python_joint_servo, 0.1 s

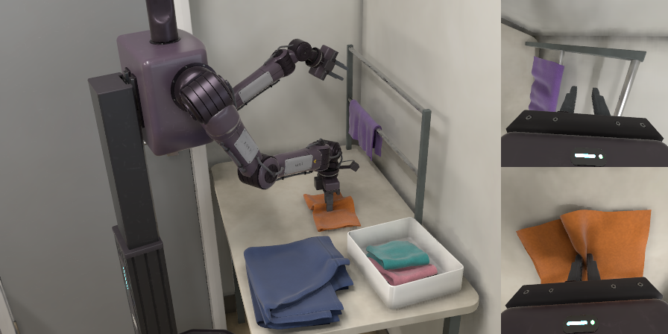R joints 25 -9 -23 52 -10 -78 50, 531 -21 20, 1 0 -100, -29 -96 0, 9. L joints 34 0 6 81 -6 -59 -91, 763 262 361, 83 0 -56, 56 0 83, 29. Torso joints 881. Base. Camera -344 -1450 1081, 34 81 -47, 91 -42 -7
right.servo_j([0.441, -0.151, -0.400, 0.906, -0.166, -1.359, 0.876])
right.gripper.move(0.009)
left.servo_j([0.597, 0.006, 0.113, 1.418, -0.101, -1.038, -1.590])
left.gripper.move(0.029)
torso.move(0.881)
base.move(0.000, 0.000, 0.000)

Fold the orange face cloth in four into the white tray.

right.servo_j([0.425, -0.148, -0.395, 0.948, -0.171, -1.389, 0.875])
right.gripper.move(0.004)
left.servo_j([0.596, 0.005, 0.114, 1.421, -0.102, -1.041, -1.589])
